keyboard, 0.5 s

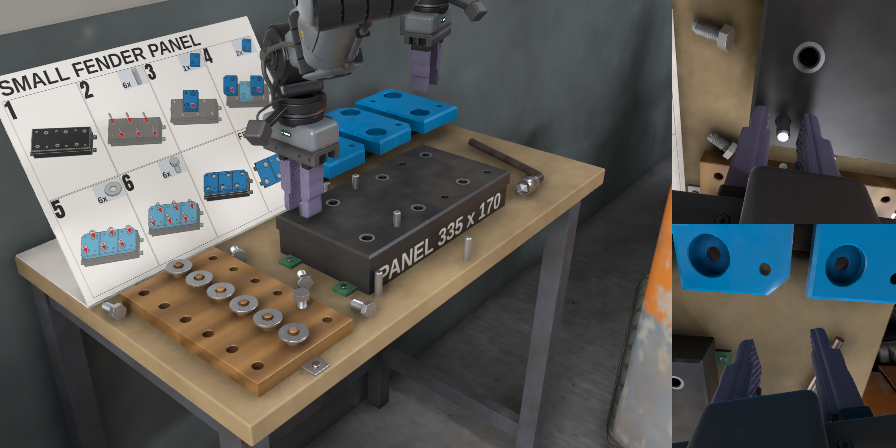R 150 399 1232, 0 100 0, 46 0 89, 40. L -52 453 881, 0 100 0, 74 0 -68, 24. Base. Camera 511, -1 48 88, 100 1 0

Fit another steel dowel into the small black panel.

R> a59 f19 s66 q15 x14 L> a9 r33 s23 z17
